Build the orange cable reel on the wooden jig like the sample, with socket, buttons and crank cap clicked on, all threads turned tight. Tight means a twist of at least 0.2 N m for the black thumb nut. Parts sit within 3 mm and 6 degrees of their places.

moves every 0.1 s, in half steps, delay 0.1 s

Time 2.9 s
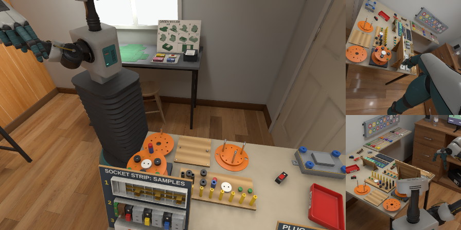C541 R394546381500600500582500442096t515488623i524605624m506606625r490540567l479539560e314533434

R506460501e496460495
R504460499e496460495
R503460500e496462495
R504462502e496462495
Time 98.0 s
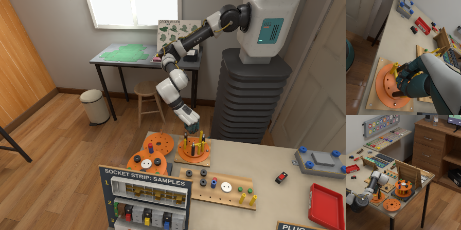C541 R516645392498600496590500456002t515539624i524556626m506556625r490540563l479539557e494593481

R532476506488470511500t500493500r500500502l500500502
R535482506488470511500
R538494507487470510500
R538508507487472510500
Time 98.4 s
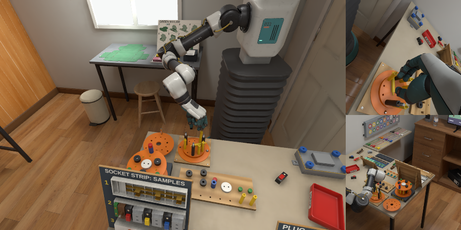C541 R522641393492599486597504476020t515530624i524564625m506564625r490540566l479539560e494595481

R532514506489476508500
R526512505492482506500
R515506504495490504500
R507500500
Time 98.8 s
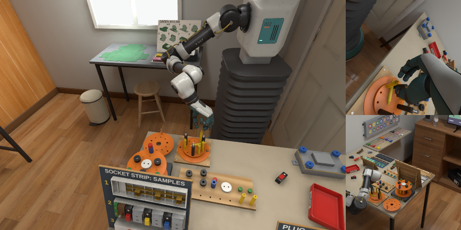C541 R529644394490597477599508491020t515529624i524564625m506564625r490540566l479539560e499601482

hold
hold
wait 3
R503500500
hold
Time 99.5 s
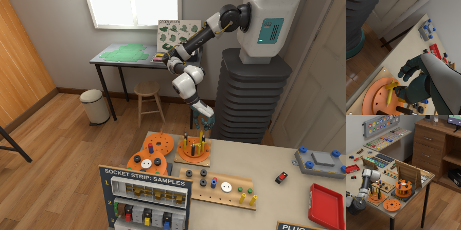C541 R529644394490597477599508492020t515529624i524564625m506564625r490540566l479539560e499601482

hold
hold
R501508494
R500518493
